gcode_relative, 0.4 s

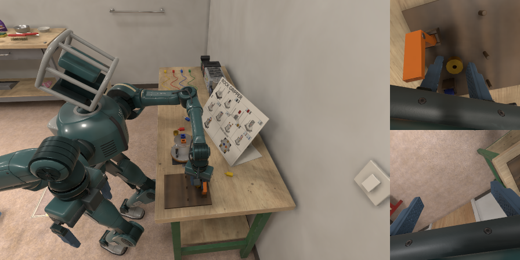R 317 -361 333, 0 0 -100, 0 100 0, 110. L 486 4 30, -1 0 -100, -100 7 1, 38. Base. Camera 606 -522 820, -20 73 -66, 96 29 3

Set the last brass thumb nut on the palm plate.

T2 G91 G1 X-0.4 Y0.4 Z-0.9 A0.0 B0.0 C0.0 S13.9
